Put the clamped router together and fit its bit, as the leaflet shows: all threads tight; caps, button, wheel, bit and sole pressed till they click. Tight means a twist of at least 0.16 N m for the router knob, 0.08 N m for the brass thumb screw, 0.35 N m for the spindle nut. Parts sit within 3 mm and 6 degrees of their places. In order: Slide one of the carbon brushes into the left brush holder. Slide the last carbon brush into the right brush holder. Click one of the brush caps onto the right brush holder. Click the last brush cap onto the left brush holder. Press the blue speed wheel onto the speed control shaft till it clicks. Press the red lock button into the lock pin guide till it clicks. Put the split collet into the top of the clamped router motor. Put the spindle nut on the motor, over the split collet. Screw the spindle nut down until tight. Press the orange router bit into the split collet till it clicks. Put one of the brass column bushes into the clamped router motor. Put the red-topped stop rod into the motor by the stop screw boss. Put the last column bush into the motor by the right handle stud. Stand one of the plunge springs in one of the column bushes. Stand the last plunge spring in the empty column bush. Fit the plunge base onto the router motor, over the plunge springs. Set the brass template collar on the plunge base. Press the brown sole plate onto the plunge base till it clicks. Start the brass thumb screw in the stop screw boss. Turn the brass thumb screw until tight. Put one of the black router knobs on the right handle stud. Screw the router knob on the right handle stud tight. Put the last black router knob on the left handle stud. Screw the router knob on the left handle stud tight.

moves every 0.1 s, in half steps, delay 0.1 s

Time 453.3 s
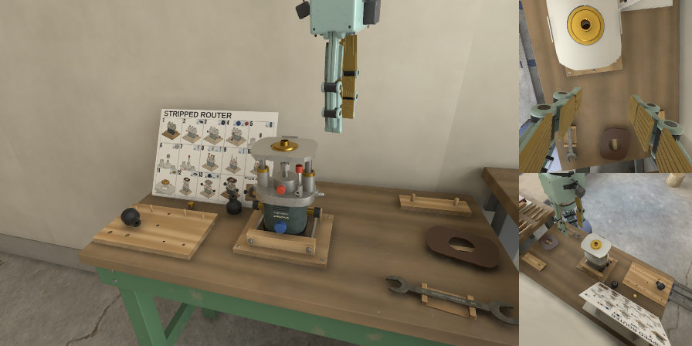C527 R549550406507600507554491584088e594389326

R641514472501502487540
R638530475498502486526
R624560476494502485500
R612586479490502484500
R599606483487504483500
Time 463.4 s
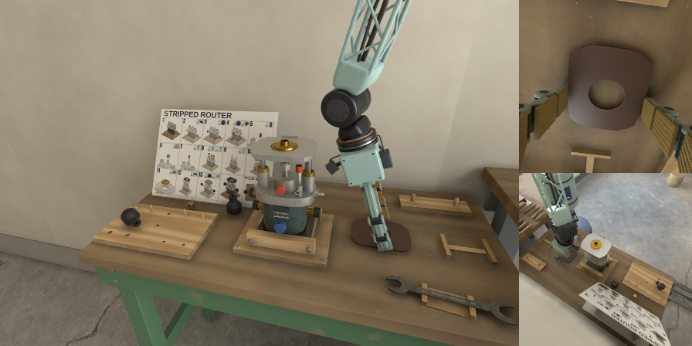C527 R574625407532594490531500595113e573439371

R502466506
R504468515
R511484536
R517502551
R515520544
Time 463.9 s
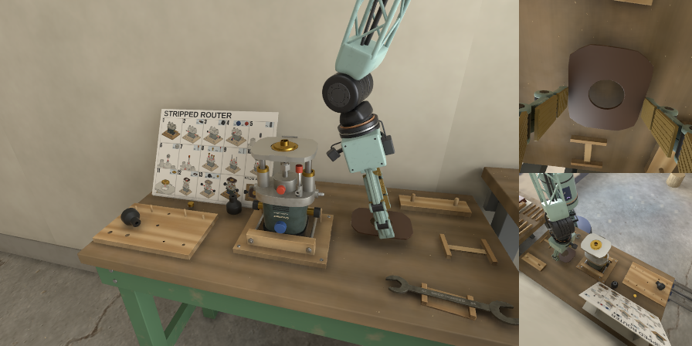C527 R575619412532594489531500595113e577437372

R508532523502498499500
R502532508
R500524500
R499518498
R499514498
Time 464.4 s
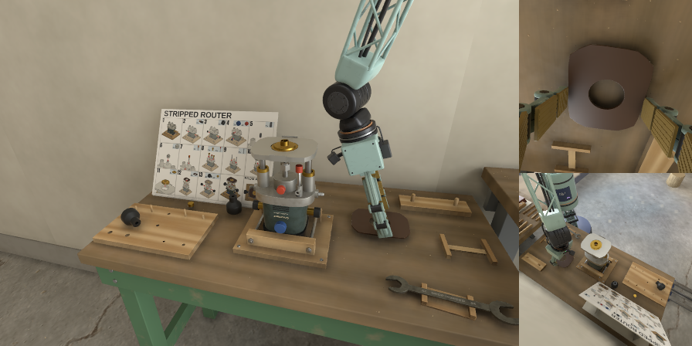C527 R577626417533594490530500595113e577443376

R500508500
hold
hold
hold
R500500500500500500517
hold
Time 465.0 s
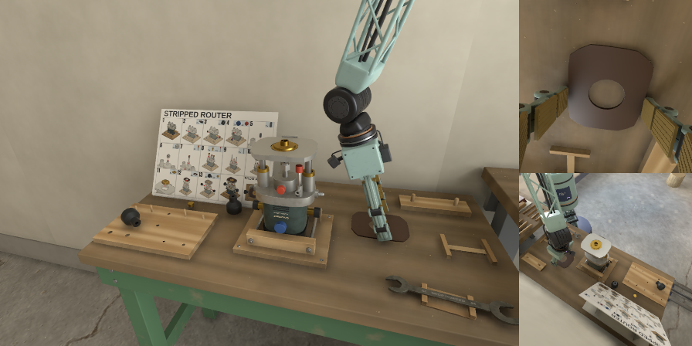C527 R577627417532594490530500595113e576444376

hold
hold
hold
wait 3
R500494500
R500488500
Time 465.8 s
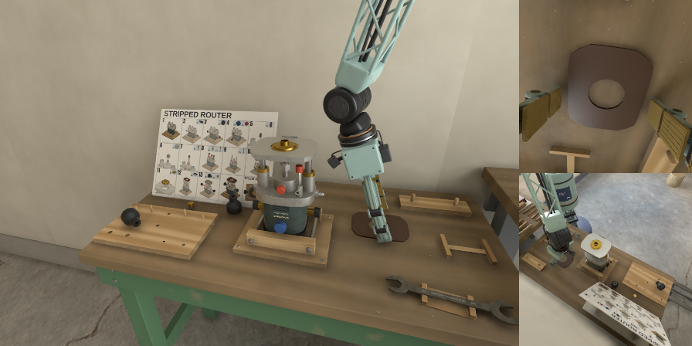C527 R577627417532594490530500595131e577443376

R500484500
R500482500500504500500
R498478501505520503500
R499476502512538507537
R501480504517556510500
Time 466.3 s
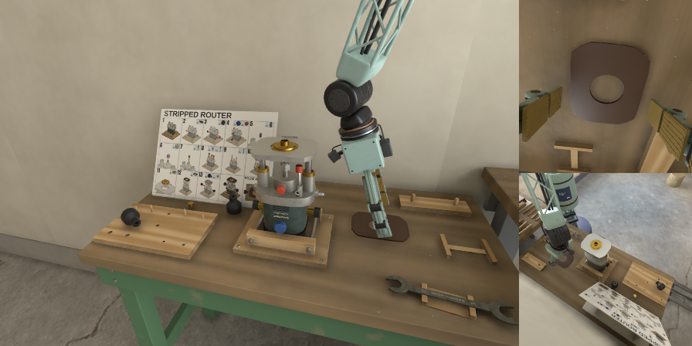C527 R577622417530595490539498592131e579438374

R502488506519568511500
R502496506518574512500
R500496506518576512500
R500498506516576512500
R500500506516576512500
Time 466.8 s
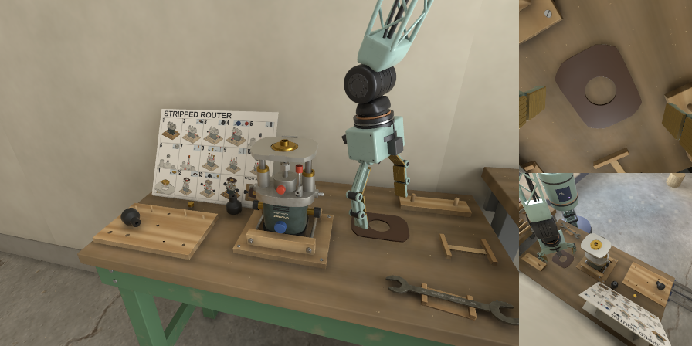C527 R577620418515599492587491548168e589432374

R502502506514576513500
R501500504511574512500
R499500504509564510500
R499502504508552508500
R501502504505536505500
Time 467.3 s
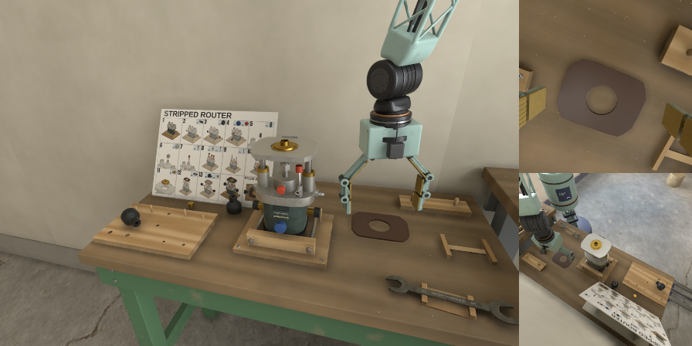C527 R577620420502600498599497484168e594429374

R501502502503522503500
hold
R500500500501502502500
hold
hold
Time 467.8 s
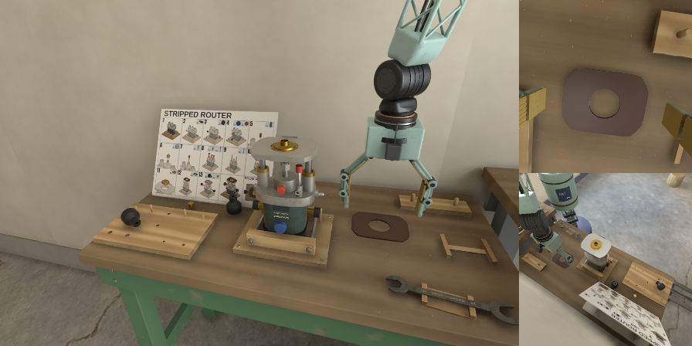C527 R577620420500600500595500470168e595429374

R498510492
R496522485502500501500
R496534485505500503500
R496538486
R498534494
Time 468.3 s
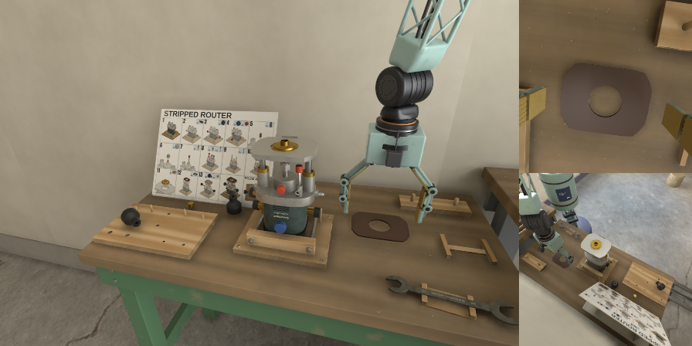C527 R576626418498600502595502470168e593432376

R499522498500500500470
R500510500
hold
hold
hold
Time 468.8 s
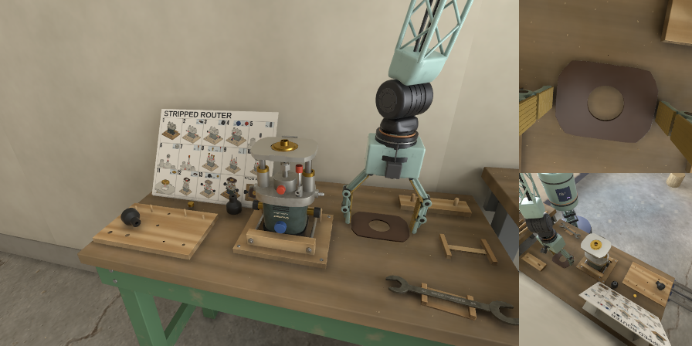C527 R576630417498600502595502470142e593434377

hold
hold
hold
hold
R502498499
R500494500500500500526
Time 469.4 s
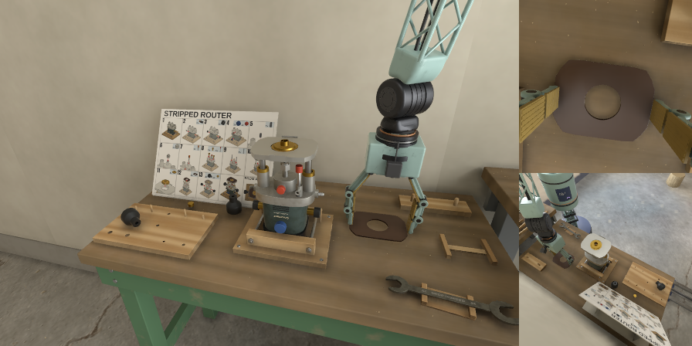C527 R576629417498600502595503470138e593434377

R494494502498500499500
R490498503495498495500
R493504504
hold
R500502500
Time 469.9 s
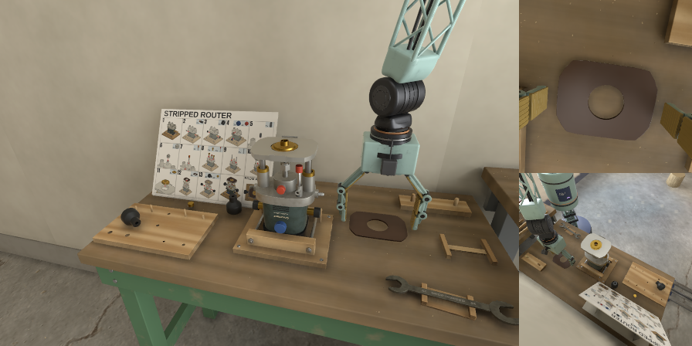C527 R574629418500600500596500471164e591435377

hold
R500500500
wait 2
R500502500
R500506500
R500506500
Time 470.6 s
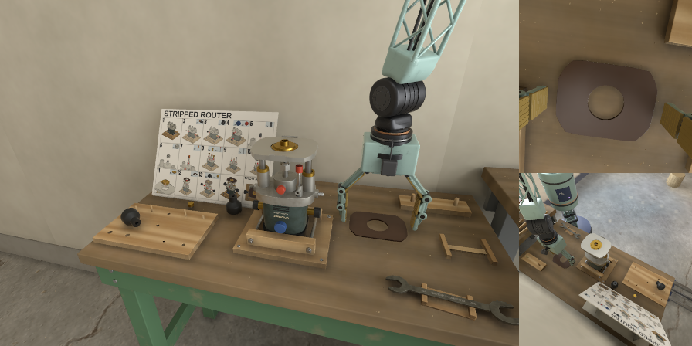C527 R574630418500600500596500471164e591435377

R500506500500500500474
hold
hold
hold
hold
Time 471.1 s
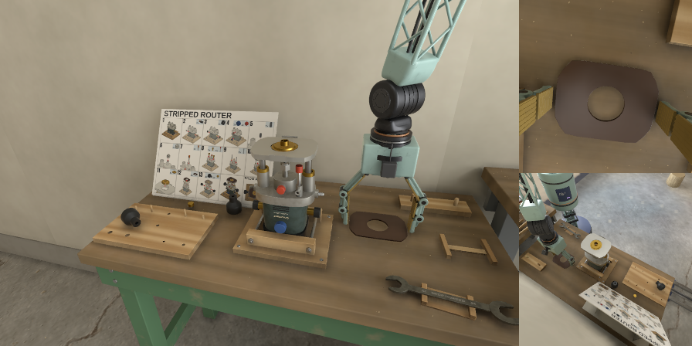C527 R574630418500600500596500471146e591436378

hold
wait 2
R500490500500502500490
R500480500
R500470500500500500500
R500464500
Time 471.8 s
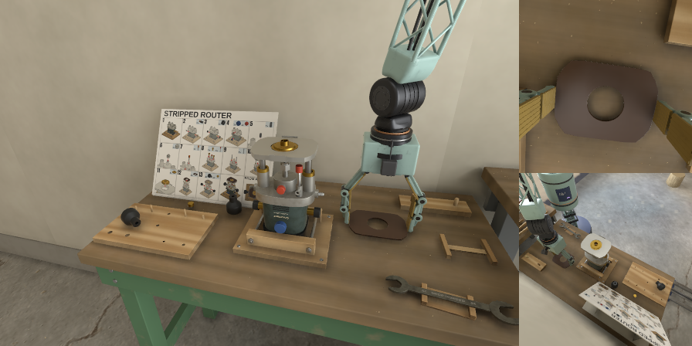C527 R574627418500600500595500470145e592433376

R498456499500500500500
R494444500
R485418498502500501500
R475392498505500503500
R470374497507498504500
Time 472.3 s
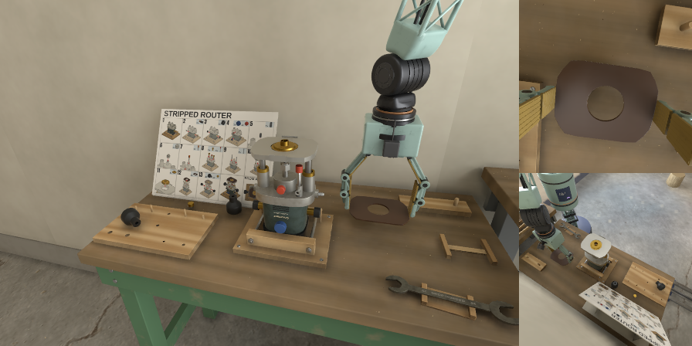C527 R571608417498600503595502470145e595418365

R467370498507498504500
R465368499507500504500
R462366497509500504500
R456370497510500506500
R448374497508498506500
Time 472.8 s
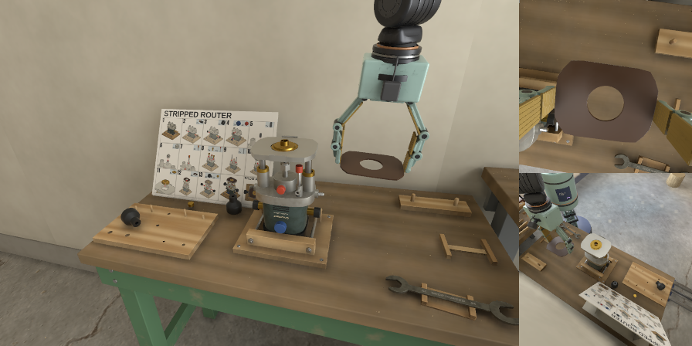C527 R563576417495599512595508471145e599396341

R431384495503498505500
R414402493
R389438494494500502500
R372474492489500499500
R362498492486500495500
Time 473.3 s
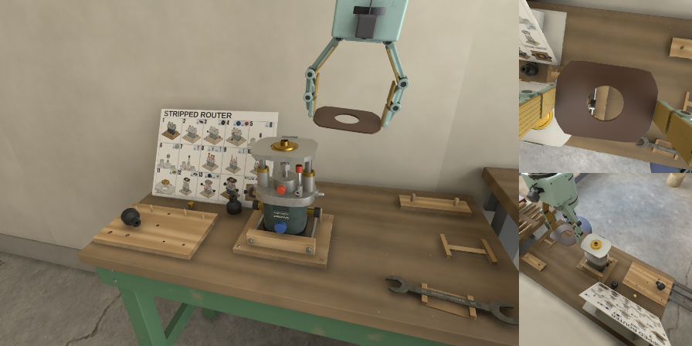C527 R537551415494599511595509471145e593392330

R366508491486500495500
R390526491489500497500
R420544494489500499500
R454546497492500500500
R482538501
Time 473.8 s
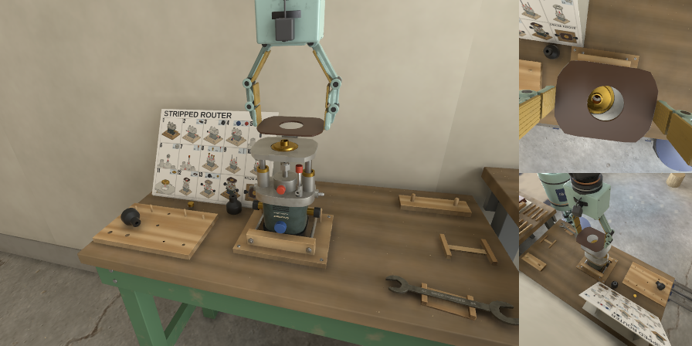C527 R512558413501600500595499470145e574406338

R498522499499500502500
hold
hold
hold
R500512500
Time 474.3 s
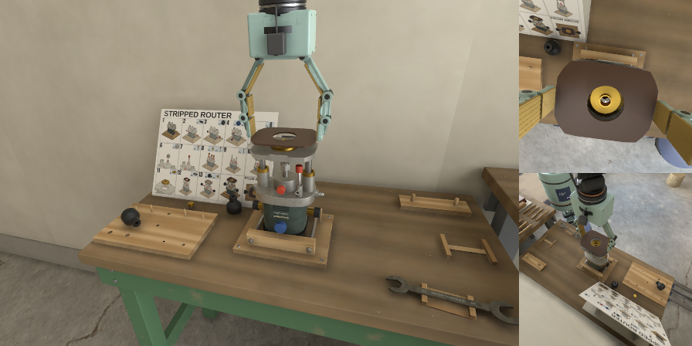C527 R512560413500600500595500470145e573407339

R500520500
R500522500
R500514500
R500510500
R500510500
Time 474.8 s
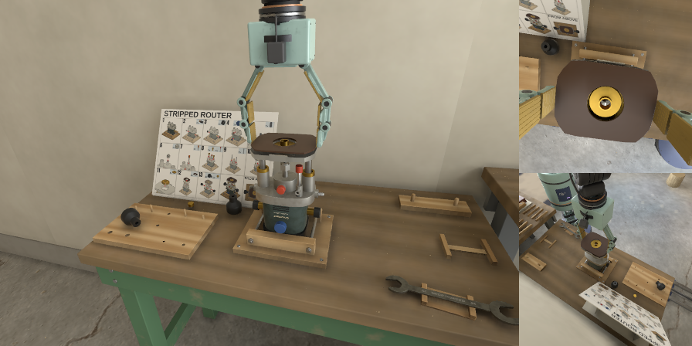C527 R512564413500600500595500470145e572409340

hold
R500502500
hold
hold
R500508500
R500516500
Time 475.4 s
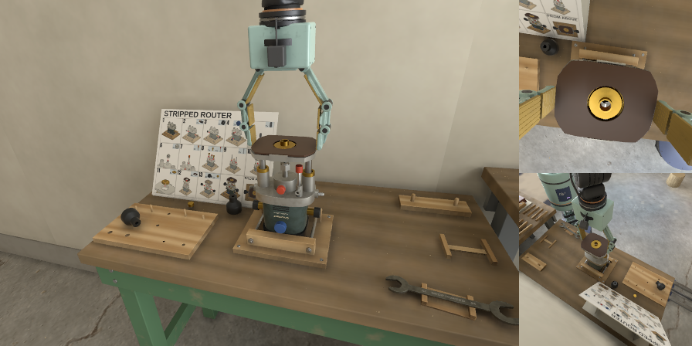C527 R512566413500600500595500470145e571409341

R500524500
R500530500
R500530500
hold
hold
R502518499
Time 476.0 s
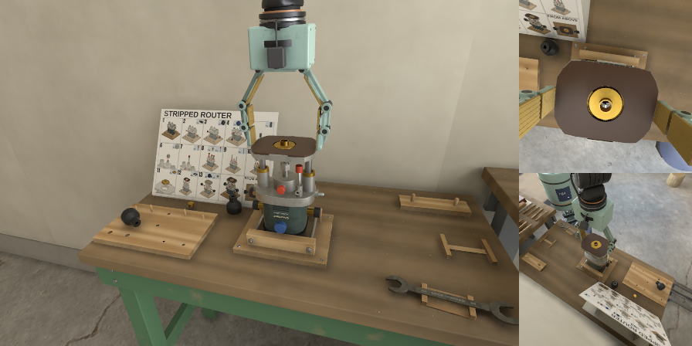C527 R512566413500600500595500470145e571410341

R500510500
R500504500
R500498500
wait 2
R500500500499500498513
hold
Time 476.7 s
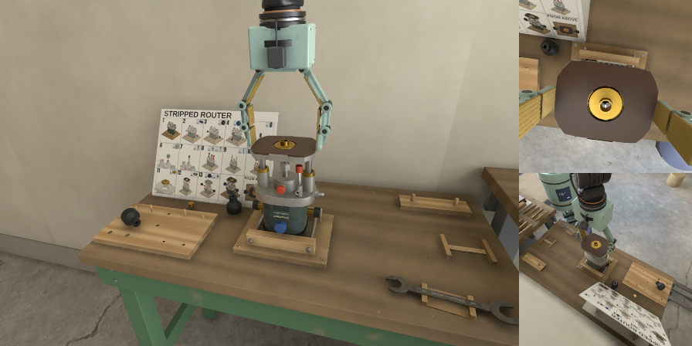C527 R512566413500600500595500470145e571410341

hold
hold
hold
hold
hold
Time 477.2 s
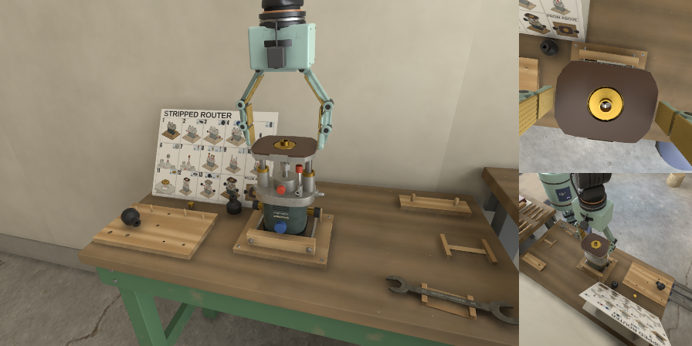C527 R512566413500600500595500470158e571410341

hold
hold
R500494500
R500486500
R501478498
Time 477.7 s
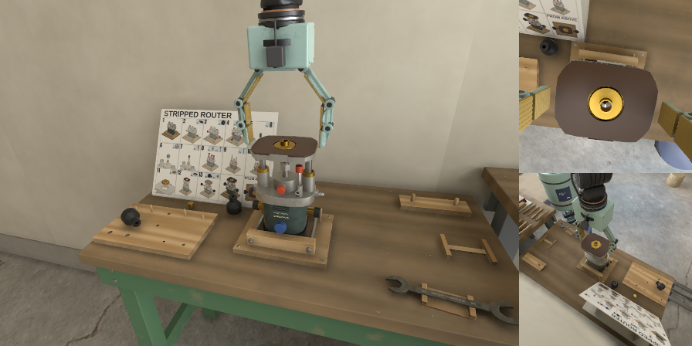C527 R512565413501600500595499470158e571409340

R501474498501500502460
R500478500501500502460
R500484500500500500460
R500496500499500498460
R500500500500500500460
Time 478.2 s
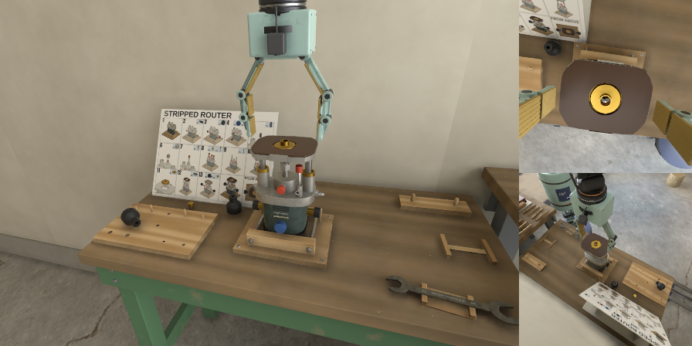C527 R512560413500600500595500470131e573407339

R500500500500500500460
R500500500500500500460
R500500500500500500467
hold
hold
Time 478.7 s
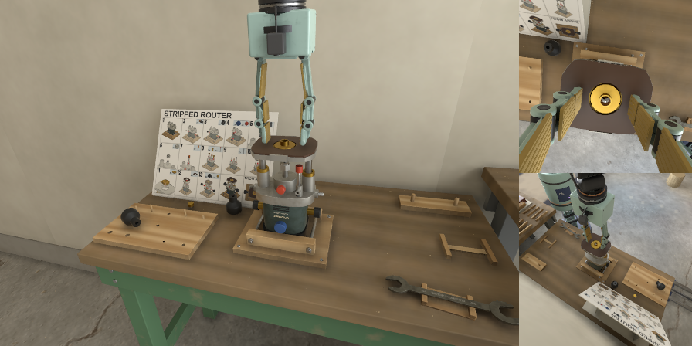C527 R512560413500600500595500470070e573407339

hold
R500504500
R500506500
R498508501
R500508500
R499514498
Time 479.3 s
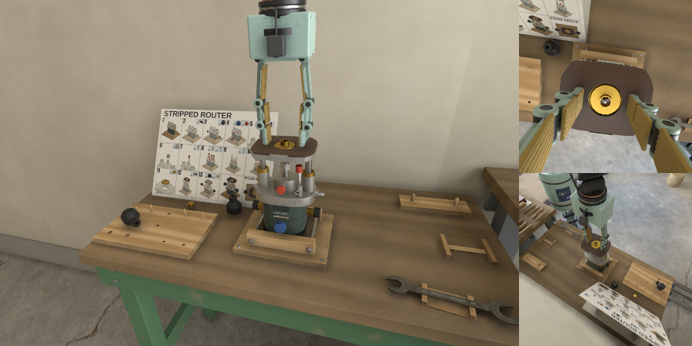C527 R512562413500600500595500470070e573408339

R500522500
R500530500
R500538500
R500540500
hold
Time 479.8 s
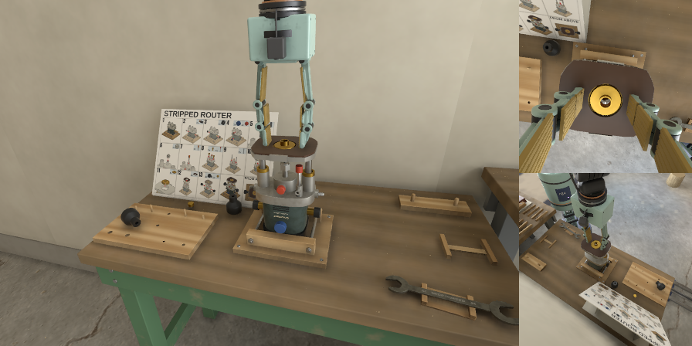C527 R512562413500600500595500470071e572408340

hold
R499526498
R499510498
R500494500
R502478499
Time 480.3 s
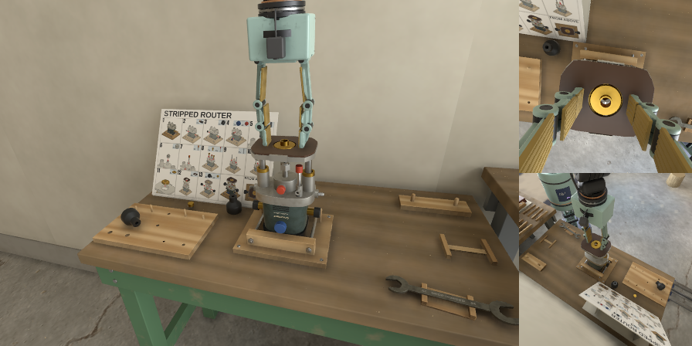C527 R512562413500600500595500470070e573408339

R502468499
R500470500
R498486501
hold
hold
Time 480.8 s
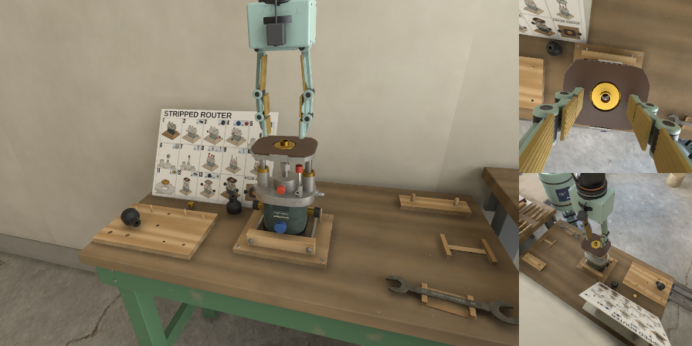C527 R512556413500600500595500470070e574405337

hold
R494496502500492500467
R487492505502480499500
R473486509502462501500
R462480512502446501500
R456478513504434501500
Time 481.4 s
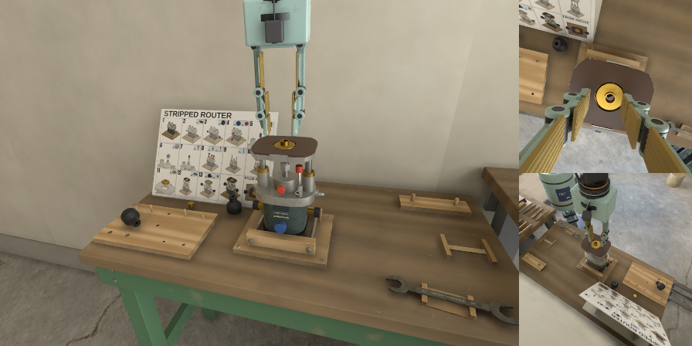C527 R508554414499600501599501490037e572406337

R453480516505428503500
R451484517505426503500
R449488517504426501500
R448492515506428500500
R449496517506428500500
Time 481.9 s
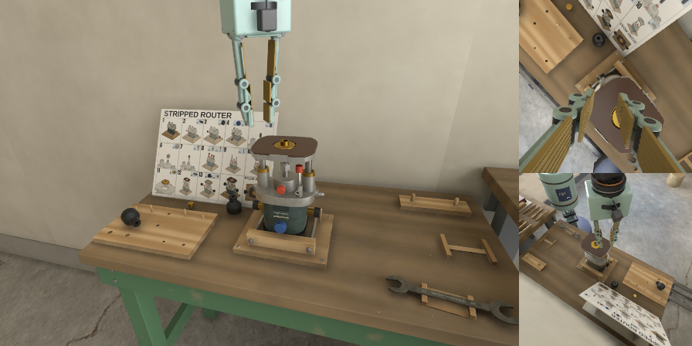C527 R494549418497600504581500559037e566410338

R451506517504426501500
R449520517504426499500
R450544515501426498500
R448566515499428496500
R451594517499428496500
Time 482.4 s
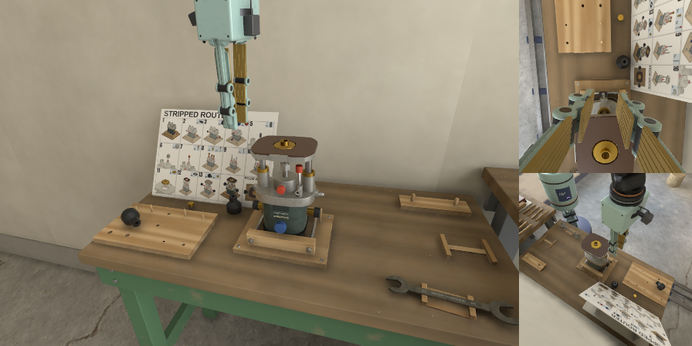C527 R482555422497600503532498595037e556423344

R453614516497430497500
R456626513495436497500
R460630512495442497500
R468616510498454499500
R475596508498464501500
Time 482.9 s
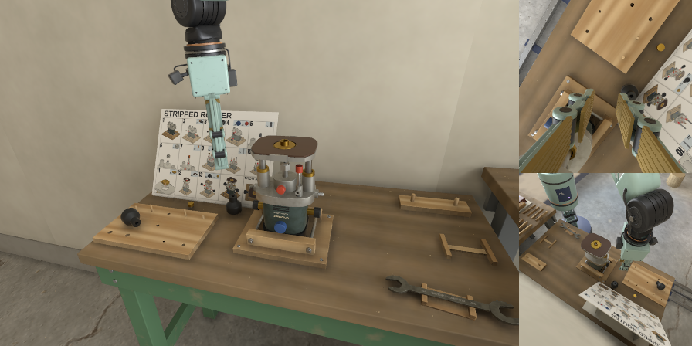C527 R470585426503600497473504596037e542450355

R485566506501476502500
R490540503501486502500
R496516499
hold
hold
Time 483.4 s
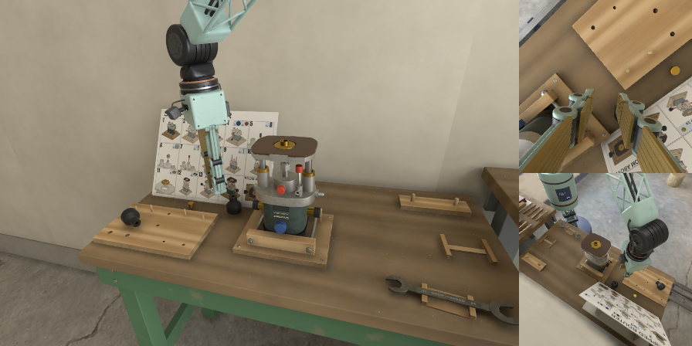C527 R467598427504600496458505591037e538459357

hold
B504503498
B515509494
B528518488
B536524484
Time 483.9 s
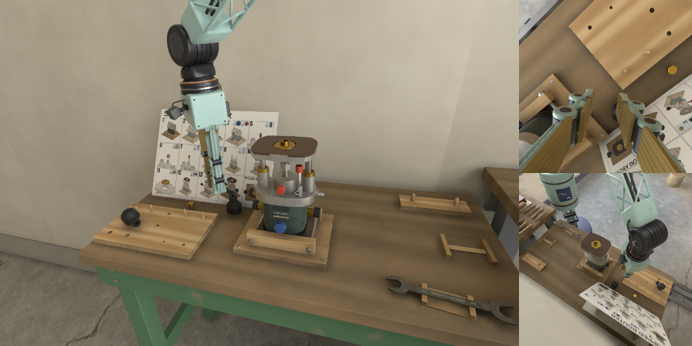C527 R465598431503600497459504591037e534457360

B536524484
B527519488
B513509494
hold
hold
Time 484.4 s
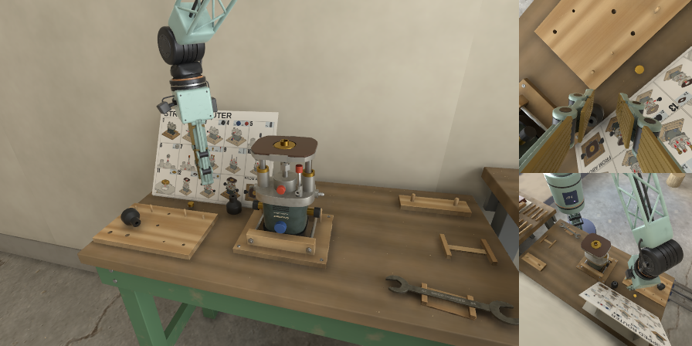C527 R457598443503600496463505593037e525459369

hold
hold
hold
R500498500500498500500
hold
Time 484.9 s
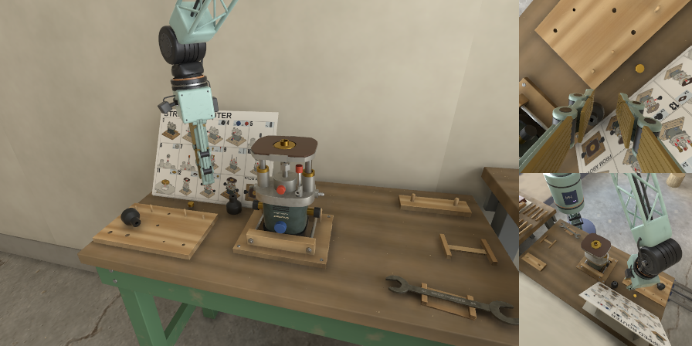C527 R457598442503600496463505593037e525458368

hold
hold
R489510505500490500500
R475522508501478502500
R453546516501458502500
R438562522503442503500
